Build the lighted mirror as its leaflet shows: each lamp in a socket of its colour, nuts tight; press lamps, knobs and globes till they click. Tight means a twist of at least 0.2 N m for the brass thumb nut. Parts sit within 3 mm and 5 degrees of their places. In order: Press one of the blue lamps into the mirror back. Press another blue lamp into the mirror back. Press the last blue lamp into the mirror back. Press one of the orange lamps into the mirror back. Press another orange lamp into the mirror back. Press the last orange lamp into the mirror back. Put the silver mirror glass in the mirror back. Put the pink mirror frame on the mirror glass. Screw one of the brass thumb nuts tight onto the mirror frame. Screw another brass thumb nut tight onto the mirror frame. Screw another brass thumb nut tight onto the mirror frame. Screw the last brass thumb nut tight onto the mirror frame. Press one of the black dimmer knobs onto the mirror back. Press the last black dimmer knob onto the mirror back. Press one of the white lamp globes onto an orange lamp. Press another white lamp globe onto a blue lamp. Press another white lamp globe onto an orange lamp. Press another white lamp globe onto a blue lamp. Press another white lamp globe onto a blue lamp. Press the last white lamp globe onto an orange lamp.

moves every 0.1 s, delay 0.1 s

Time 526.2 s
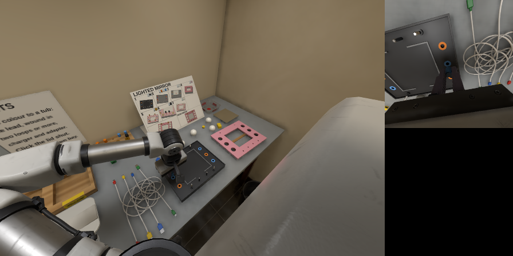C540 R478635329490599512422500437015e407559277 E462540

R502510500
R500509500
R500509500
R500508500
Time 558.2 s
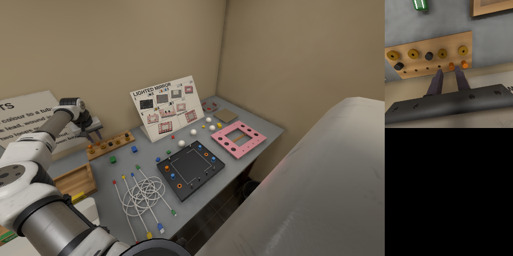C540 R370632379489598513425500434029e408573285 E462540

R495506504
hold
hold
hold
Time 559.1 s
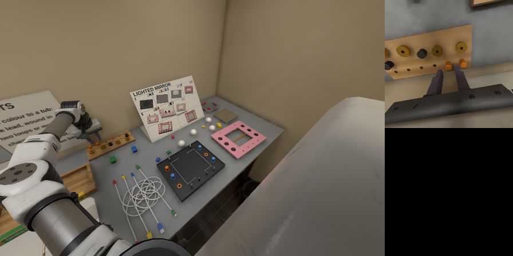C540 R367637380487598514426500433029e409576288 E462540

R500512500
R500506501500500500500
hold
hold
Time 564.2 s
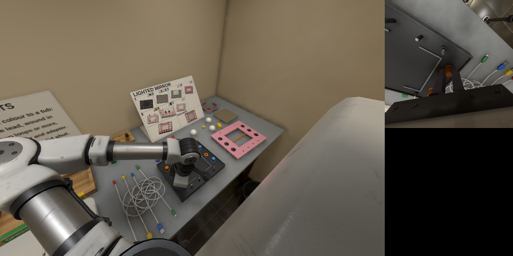C540 R486640319481598502490501401015e414559290 E462540

hold
R500501500
R500502500
R500503500
R500504500
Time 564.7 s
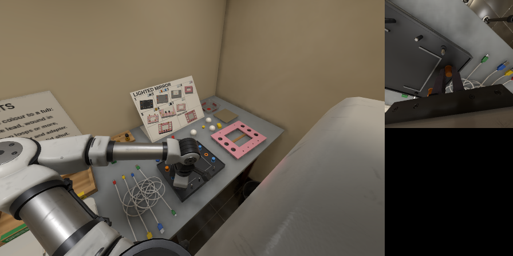C540 R485640319481598503490501401015e414559290 E462540

R500504500
R500505500
R500502500
R500499500
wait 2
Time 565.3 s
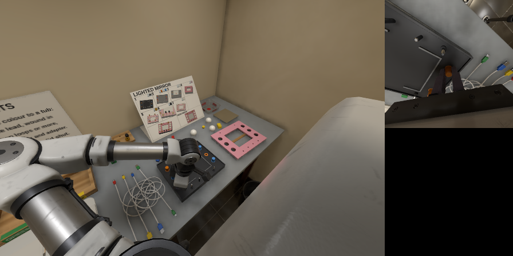C540 R486640319481598502490500401015e414559290 E462540

R500498500500500500514
R500498500500500500511
hold
hold
hold
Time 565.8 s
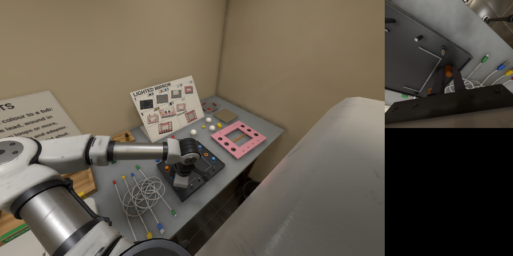C540 R486640319481598502490500401025e414559290 E462540

hold
hold
R501494500
R499487500500501500503
R491482504500502500500
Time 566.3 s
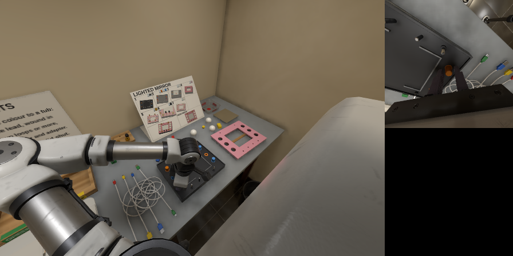C540 R486639319481598502490500401026e414559290 E462540

R480483508500503500500
R465488515500505500500
R453495520500508500500
R446499524500509501500
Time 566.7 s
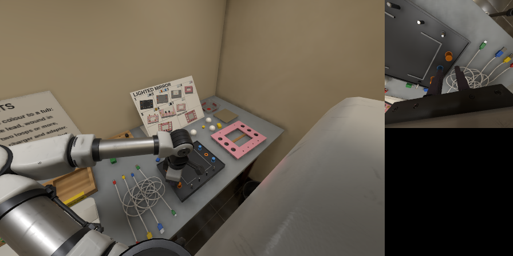C540 R478633322481598503485501401029e410556280 E462540

R443500525500509501500
R442500525500509501500
R442500525500510501500
R443499525500510501500
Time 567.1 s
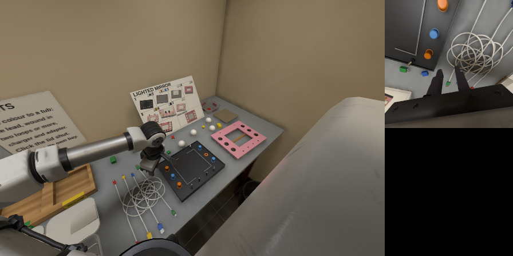C540 R455632332482598505472500404029e404560265 E462540

R443499525500510500500
R443500525500510500500e495512488
R443500525500510501500e496512493
R443500525501509501500
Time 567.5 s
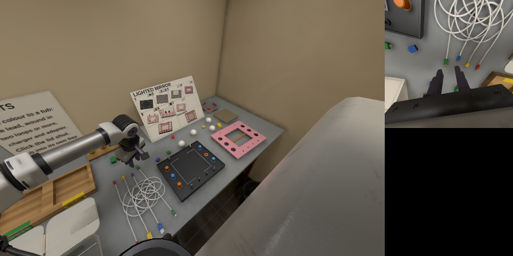C540 R432632343483598508459500409029e401563258 E462540

R443499525501509501500
R443499525500510501500
R443499526500510501500
R444500526500510500500
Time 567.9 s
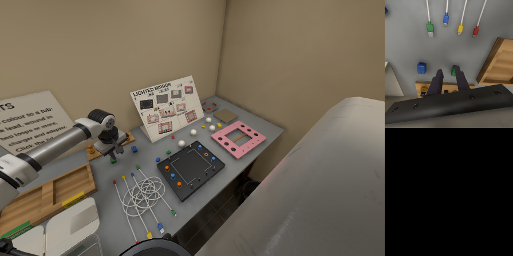C540 R408632353484598510447500415029e401567259 E462540

R444500526501510500500
R444500526501510501500
R444499526500509501500
R447499525500509501500
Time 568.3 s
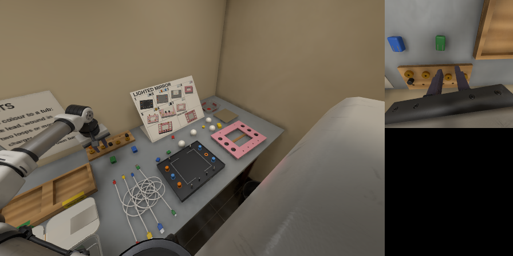C540 R384632364486598512435501424029e401571266 E462540

R451500524500509501500
R461501519501507501500
R472502514501505501500
R485504508
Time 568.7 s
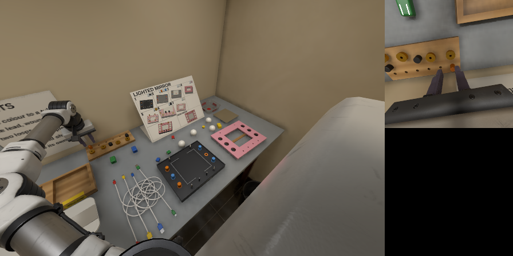C540 R364632373488598514427500432029e406575281 E462540

R496506505
hold
hold
hold
